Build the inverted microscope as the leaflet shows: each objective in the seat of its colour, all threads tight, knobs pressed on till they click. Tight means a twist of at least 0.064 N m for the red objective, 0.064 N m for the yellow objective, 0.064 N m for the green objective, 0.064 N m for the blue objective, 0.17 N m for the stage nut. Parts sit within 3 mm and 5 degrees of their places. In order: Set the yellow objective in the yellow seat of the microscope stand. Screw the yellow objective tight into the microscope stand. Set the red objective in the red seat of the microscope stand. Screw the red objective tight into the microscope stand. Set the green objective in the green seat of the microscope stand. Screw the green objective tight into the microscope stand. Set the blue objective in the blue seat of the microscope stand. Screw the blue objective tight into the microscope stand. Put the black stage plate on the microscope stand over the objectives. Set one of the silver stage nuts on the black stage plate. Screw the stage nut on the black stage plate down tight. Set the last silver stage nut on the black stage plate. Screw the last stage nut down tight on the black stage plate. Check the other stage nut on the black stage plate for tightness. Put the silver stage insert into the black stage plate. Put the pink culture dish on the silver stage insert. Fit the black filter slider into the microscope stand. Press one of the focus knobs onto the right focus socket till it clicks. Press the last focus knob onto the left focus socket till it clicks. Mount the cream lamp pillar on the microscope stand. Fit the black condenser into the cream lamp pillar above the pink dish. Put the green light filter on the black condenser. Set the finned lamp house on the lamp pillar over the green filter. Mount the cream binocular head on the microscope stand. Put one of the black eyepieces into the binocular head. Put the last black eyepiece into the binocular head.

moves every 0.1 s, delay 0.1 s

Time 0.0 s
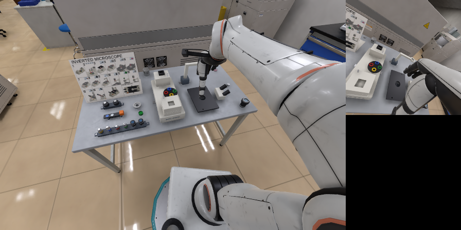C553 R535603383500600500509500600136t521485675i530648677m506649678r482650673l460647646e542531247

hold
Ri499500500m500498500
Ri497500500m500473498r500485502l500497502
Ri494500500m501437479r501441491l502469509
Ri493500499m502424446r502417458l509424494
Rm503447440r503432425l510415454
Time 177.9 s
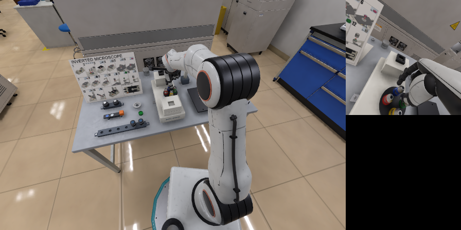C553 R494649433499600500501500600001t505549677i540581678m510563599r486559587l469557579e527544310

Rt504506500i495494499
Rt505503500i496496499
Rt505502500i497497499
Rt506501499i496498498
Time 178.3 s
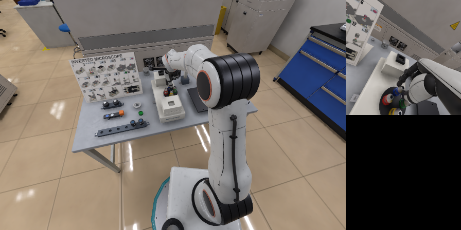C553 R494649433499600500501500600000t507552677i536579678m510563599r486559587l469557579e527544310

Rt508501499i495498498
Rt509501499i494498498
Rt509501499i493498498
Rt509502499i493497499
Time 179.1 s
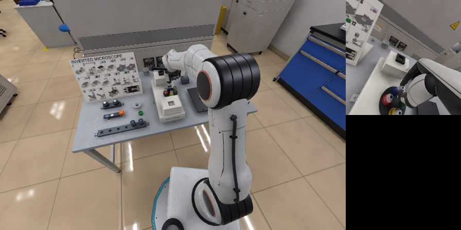C553 R494649433500600500501500600007t520545677i523585678m510563599r486559587l469557579e527544309

Rt501496500
Rt495498500i505502500
Rt488502500i511498500
Rt484507500i514494500
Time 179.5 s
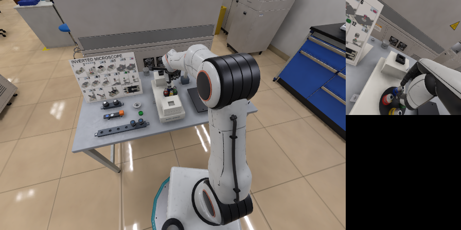C553 R494649433499600500501500600013t518541676i526588678m510563599r486559587l469557579e527544309

Rt488508500i512493500
Rt496508500i505493500
Rt501508499i499493499
Rt504507499i495493499
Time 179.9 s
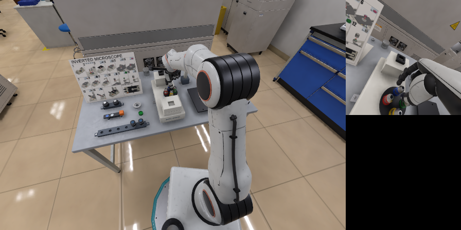C553 R494649433499600500501500600000t505551677i539580678m510563599r486559587l469557579e527544310

Rt505504500
Rt505502500i497497499
Rt505502500i496498499
Rt507501499i495498498
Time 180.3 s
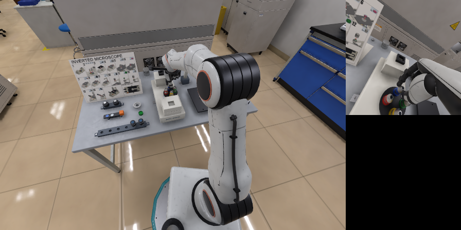C553 R494649433499600500501500600000t507552677i536579678m510563599r486559587l469557579e527544310

Rt508501499i494499498
Rt510501499i494498498
R501499499t510502499i494497499
Rt509503499i494496499
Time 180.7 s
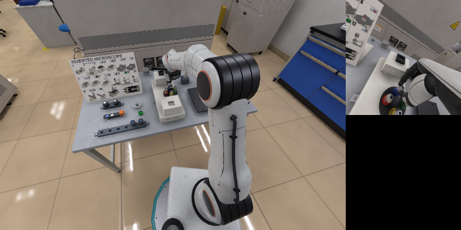C553 R494649433499600500501500600005t514547677i529584678m510563599r486559587l469557579e527544310

Rt508504499i495496499
Rt505500500i497500500
Rt503498500i499503500
Rt501496499i500504499
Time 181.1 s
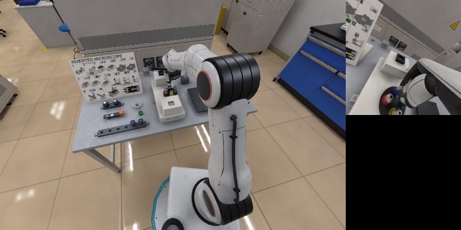C553 R494649433500600500501500600008t521545677i523586678m510563599r486559587l469557579e527544310

Rt498497499i503503499
Rt491500500i509500500
Rt485505500i513496500
Rt485509500i513492500
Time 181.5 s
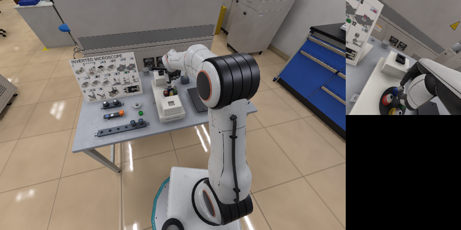C553 R494649433499600500501500600012t515542676i529588678m510563599r486559587l469557579e527544310

Rt492508500i507493500
Rt500507500i501493500
Rt503507499i496494499
Rt505506499i496494499
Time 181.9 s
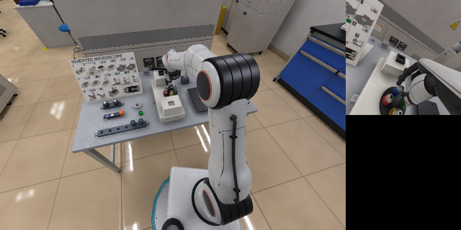C553 R494649433499600500501500600000t506552677i538579678m510563599r486559587l469557579e527544310

Rt505503500i497496499
Rt505502500i497497499
Rt506501500i496498499
Rt507501499i494499498
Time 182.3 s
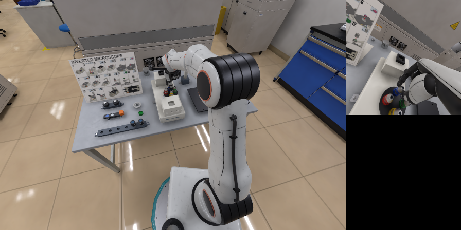C553 R494649433499600500501500600000t508551677i536580678m510563599r486559587l469557579e527544310

Rt509501499i493499498
Rt510501499i493498498
Rt510503499i494497499
Rt509504499i495496499
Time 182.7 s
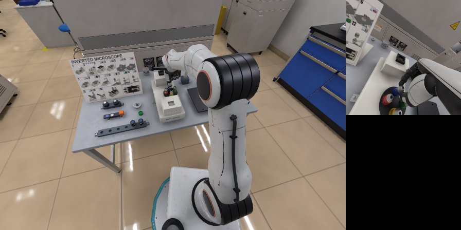C553 R494649433499600500501500600006t515547677i527584678m510563599r486559587l469557579e527544310

hold
Rt503499499i498501499
Rt501496499i499504499
Rt500496500i501504500
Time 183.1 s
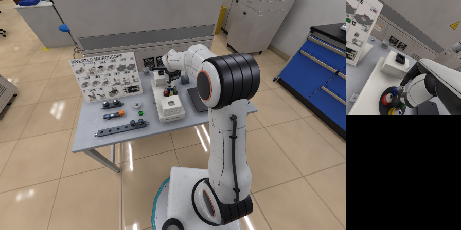C553 R494649433500600500501500600009t521544677i522586678m510563599r486559587l469557579e527544310

Rt494499500i506502500
Rt487503500i512497500
Rt485508500i515493500
Rt489509500i510492500
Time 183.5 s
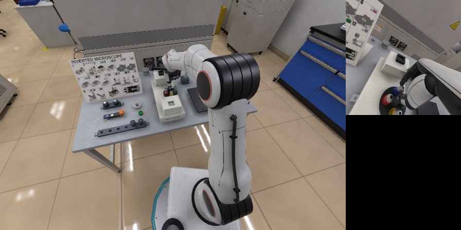C553 R494649433499600500501500600010t511544676i532587678m510563599r486559587l469557579e527544310

Rt496508500i503493500
Rt502507499i498494499
Rt505506499i496494499
Rt505503500i496496499
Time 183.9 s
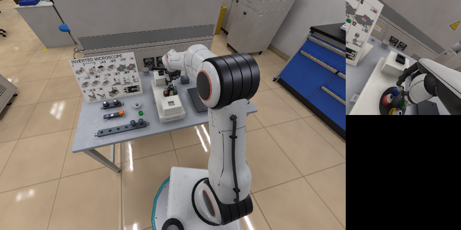C553 R494649433499600500501500600000t506553676i538579678m510563599r486559587l469557579e527544310

Rt505502500
Rt506501500i496498499
Rt507501499i495498498
Rt509501499i494499498
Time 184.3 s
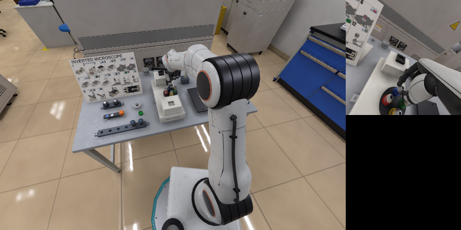C553 R494649433499600500501500600000t508551677i535580678m510563599r486559587l469557579e527544310

Rt509501499i493498498
Rt510502499i494497499
Rt509503499i494496499
Rt508504499
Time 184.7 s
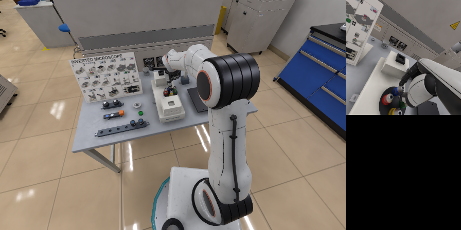C553 R494649433500600500501500600006t516546677i526585678m510563599r486559587l469557579e527544310

Rt504500499i497500499
Rt502497499i499503499
Rt501496500i500504500
Rt497498500i504503500
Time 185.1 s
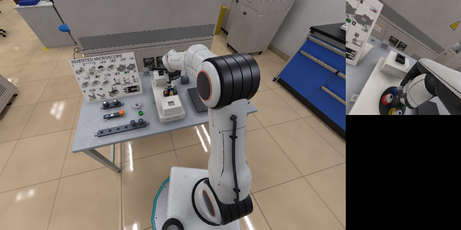C553 R494649433499600500501500600009t520544676i522586678m510563599r486559587l469557579e527544309

Rt490501500i510500500
Rt485506500i514495500
Rt486508500i512492500
Rt493508500i506492500
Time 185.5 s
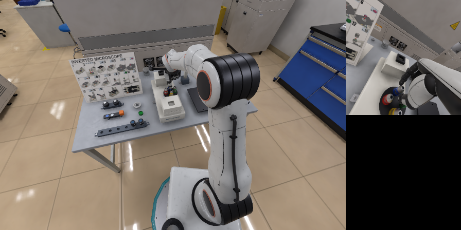C553 R494649433499600500501500600008t508545676i536585678m510563599r486559587l469557579e527544310

Rt501507499i500493499
Rt503507499i496494499
Rt505504500
Ri497497499
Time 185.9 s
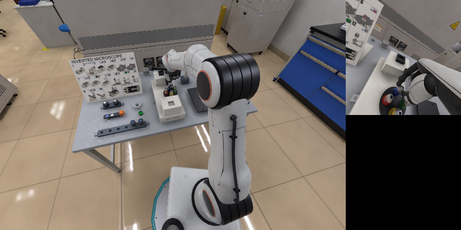C553 R494649433499600500501500600000t506553676i538579678m510563599r486559587l469557579e527544310

Rt505502500i496497499
Rt506501499i495498498
Rt508500499i494498498
Rt509501499i494498498
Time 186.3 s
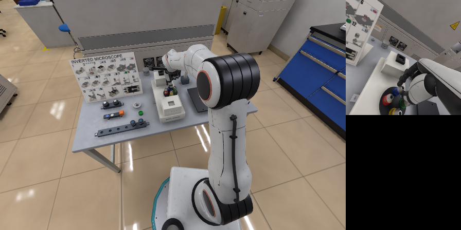C553 R494649433499600500501500600001t509550676i533582678m510563599r486559587l469557579e527544310

R501499499t510502499i494497498
Rt509503499i494497499
Rt509504499i495496499
Rt505500500i496500500
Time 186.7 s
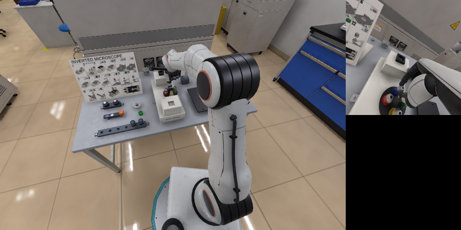C553 R494649433500600500501500600007t517546677i525585678m510563599r486559587l469557579e527544310

Rt503498500i498502500
Rt502496500i500504500
Rt499497499i502503499
Rt492500500i508501500
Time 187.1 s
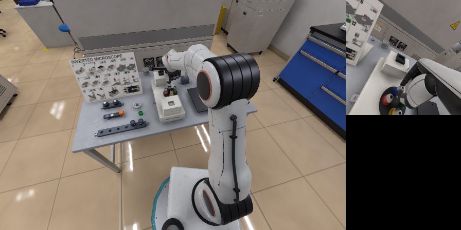C553 R494649433499600500501500600011t521543677i522587678m510563599r486559587l469557579e527544310

Rt486504500i513497500
Rt485508500i514493500
R501499499t491508500i509492500
Rt498508499i502493499
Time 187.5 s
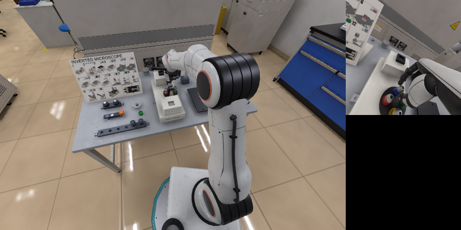C553 R494649433499600500501500600005t506547677i538583678m510563599r486559587l469557579e527544310

Rt503507499i497494499
Rt504506499i495494499
Rt504503500i496496499
Rt505502500i497497499
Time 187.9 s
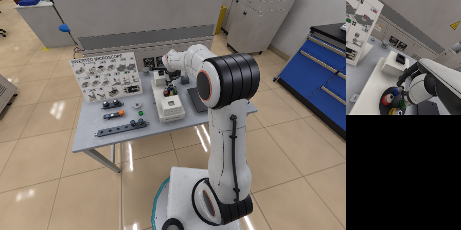C553 R494649433499600500501500600000t506553676i537579678m510563599r486559587l469557579e527544310

Rt506501500i496498499
Rt508501499i495498498
Rt509501499i494499498
Rt510502499i494498498
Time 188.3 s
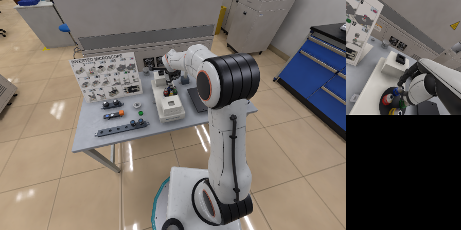C553 R494649433499600500501500600001t509550677i533581678m510563599r486559587l469557579e527544310

Rt510502499i494497499
Rt509503499i494496499
hold
Rt503499500i497501500
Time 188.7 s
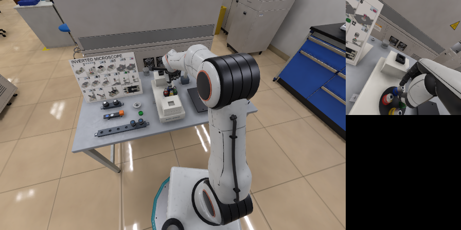C553 R494649433500600500501500600007t519545677i524585678m510563599r486559587l469557579e527544310

Rt502497500i499504500
Rt501496499i501504499
Rt495498499i505502499
Rt488502500i511499500
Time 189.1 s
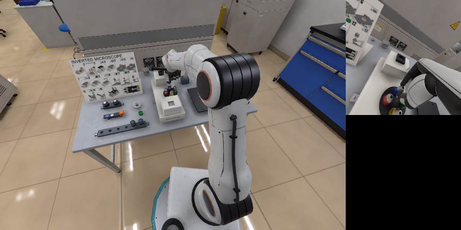C553 R494649433499600500501500600012t521542676i523588678m510563599r486559587l469557579e527544310

Rt485507500i514494500
Rt488508500i512492500
Rt495508500i505493500
Rt501507500i499494500
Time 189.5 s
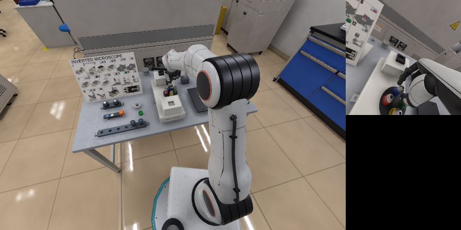C553 R494649433499600500501500600003t505548677i539582678m510563599r486559587l469557579e527544310

Rt504507499i495494499
Rt505504500
hold
Rt506502500i497497499
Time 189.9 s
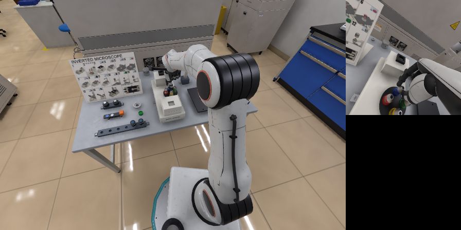C553 R494649433499600500501500600000t507552677i536579678m510563599r486559587l469557579e527544310

Rt507501499i495498498
Rt509500499i494499498
Rt509501499i493498498
Rt509502499i493497499
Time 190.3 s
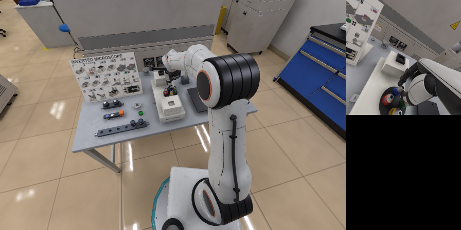C553 R494649433500600500501500600003t512548677i531583678m510563599r486559587l469557579e527544310

Rt509503499i494496499
Rt508504499i495496499
Rt505500499i497500499
Rt503498499i499503499
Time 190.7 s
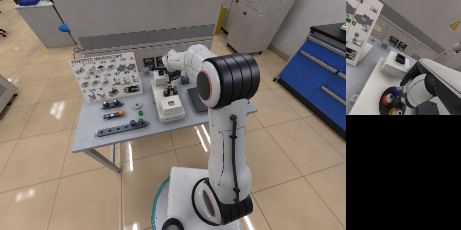C553 R494649433500600500501500600008t520545677i523585678m510563599r486559587l469557579e527544310

Rt501496500i500504500
Rt497497500i503503500
Rt491500500i509500500
Rt486505500i514496500
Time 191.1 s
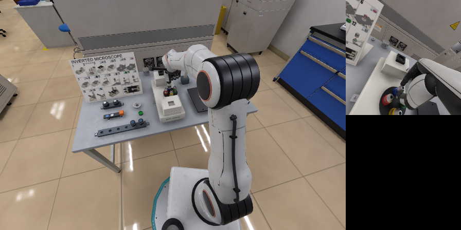C553 R494649433499600500501500600013t519541676i524589678m510563599r486559587l469557579e527544310

Rt486508500i514493500
Rt492508500i507492500
Rt499508499i500493499
Rt503507499i496493499
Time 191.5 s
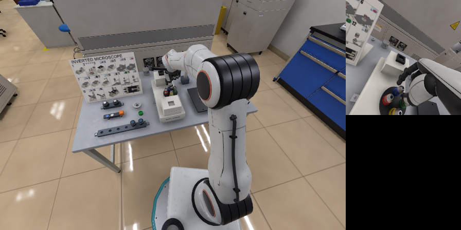C553 R494649433499600500501500600003t505548677i540582678m510563599r486559587l469557579e527544310

Rt505506500i496494499
Rt505503500i497496499
Rt505502500i497497499
Rt506501499i495498498
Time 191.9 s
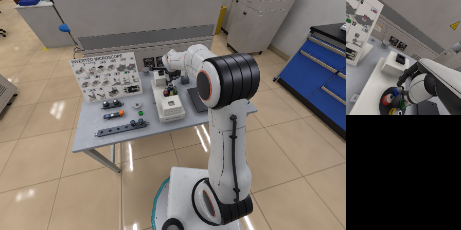C553 R494649433499600500501500600000t507552677i536579678m510563599r486559587l469557579e527544310

Rt507501499i494499498
Rt509501499i494499498
Rt510502499i494498498
Rt510502499i494497499
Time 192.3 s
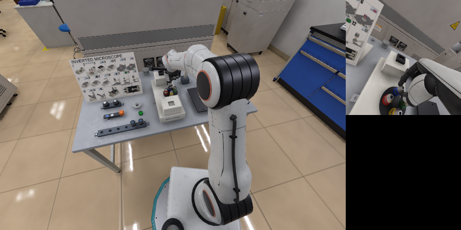C553 R494649433499600500501500600004t513548676i530584678m510563599r486559587l469557579e527544310

Rt509503499i495496499
Ri496495499
Rt504499500i498501500
Rt502496500i499504500
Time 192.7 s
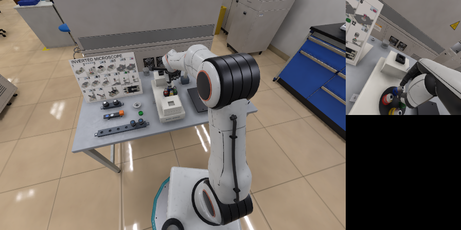C553 R494649433500600500501500600008t520545677i522585678m510563599r486559587l469557579e527544310

R500499499t500497500i502504500
Rt493499500i506502500
Rt487503500i512498500
Rt485507500i514493500
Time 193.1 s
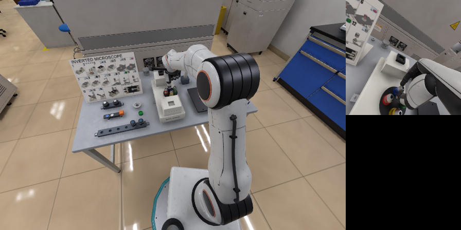C553 R494649433499600500501500600012t517542677i527588678m510563599r486559587l469557579e527544310

Rt489509499i510492499
Rt496508499i503493499
Rt502507499i498494499
Rt505506499i496494499
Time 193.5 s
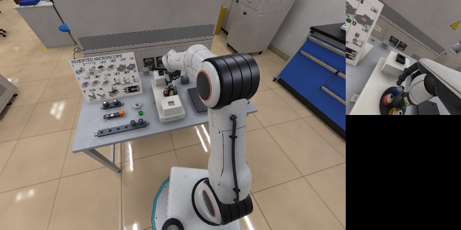C553 R494649433499600500501500600000t505552676i539580677m510563599r486559587l469557579e527544310

Rt505503500
Rt505502500i497497499
Rt506501500i496498499
Rt507501500i495498499
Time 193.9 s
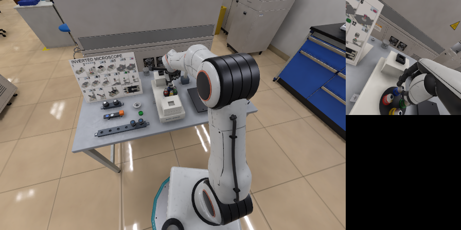C553 R494649433499600500501500600000t507552676i536579678m510563599r486559587l469557579e527544310

Rt509501499i494499498
Rt509501499i493498498
Rt510502499i493497498
Rt509503499i494496499
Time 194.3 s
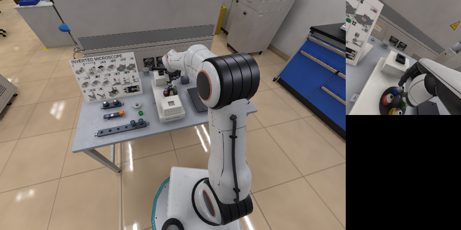C553 R494649433499600500501500600005t514547676i528584678m510563599r486559587l469557579e527544310

Rt508504499i496496499
Rt505500500i498500500
Rt503497500i499503500
Rt502496500i500504500
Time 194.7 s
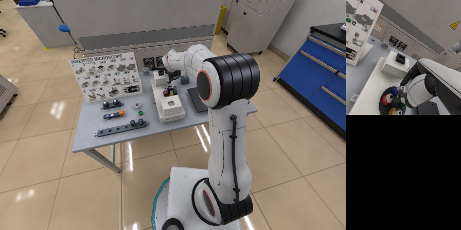C553 R494649433500600500501500600008t520545677i523586678m510563599r486559587l469557579e527544310

Rt497498500i504503500
Rt490501500i510499500
Rt485506500i514495500
Rt486508499i512492499
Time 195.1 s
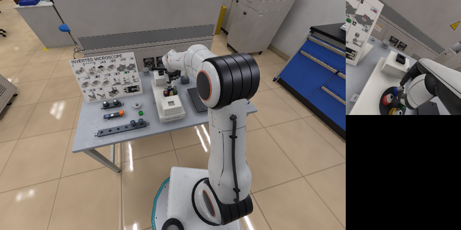C553 R494649433499600500501500600011t514543677i530588678m510563599r486559587l469557579e527544310

Rt493508499i506493499
Rt501507499i500493499
Rt504507499i496494499
Rt505504500
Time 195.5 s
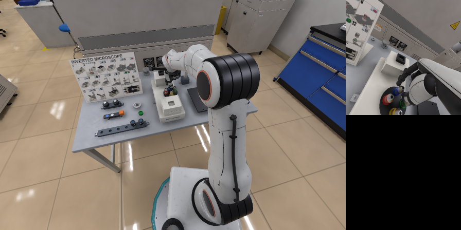C553 R494649433499600500501500600000t506552676i538579677m510563599r486559587l469557579e527544310

Ri496497499
Rt505502500
Rt507501500i496498499
Rt509500500i495499499
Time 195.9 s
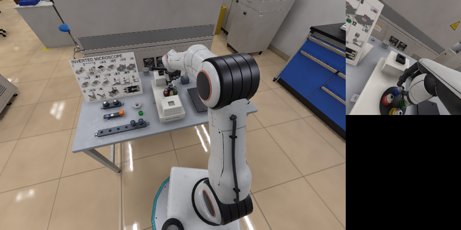C553 R494649433499600500501500600000t507552676i535580678m510563599r486559587l469557579e527544310

Rt510500500i493499499
Rt511501499i493498498
Rt511502499i493497498
Rt511503499i495496498
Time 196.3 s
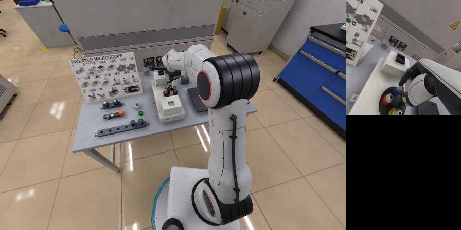C553 R495649433500600500501500600004t513548676i527584678m510563599r486559587l469557579e527544310

Rt508498500i496500500
Rt506497500i499502500
Rt504496500i500504500
Rt499497500i502503500
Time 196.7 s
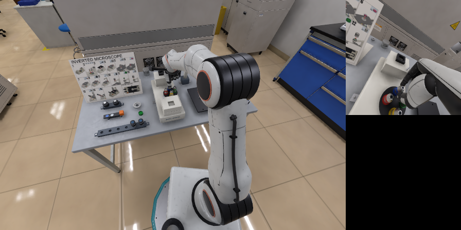C553 R494649433499600500501500600009t520544676i522586678m510563599r486559587l469557579e527544310

Rt492499500i507501500
Rt486504500i513497500
Rt485508500i514493500
Rt491509500i509492500
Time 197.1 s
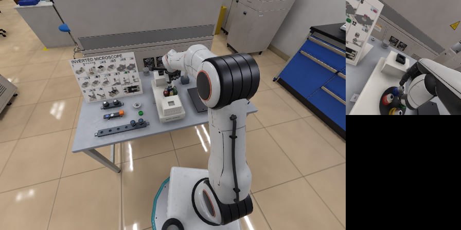C553 R494649433499600500501500600011t513543676i531588678m510563599r486559587l469557579e527544310

Rt498507499i502493499
Rt503507499i497493499
Rt505506500i496494499
R501499499t504503500i496496499
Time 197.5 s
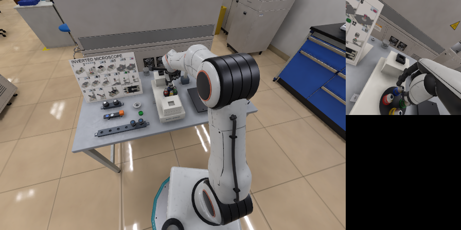C553 R494649433499600500501500600000t506553676i538579678m510563599r486559587l469557579e527544310

Rt505502500i497497499
Rt506501500i496498499
Rt508500499i495499498
Rt510500499i494499498
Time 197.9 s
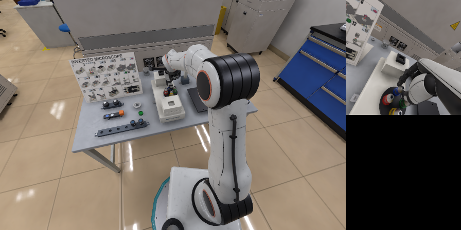C553 R494649433499600500501500600000t508552676i534581678m510563599r486559587l469557579e527544310

Rt511500499i493498498
Rt511501500i493497499
Rt511502500i494496499
hold
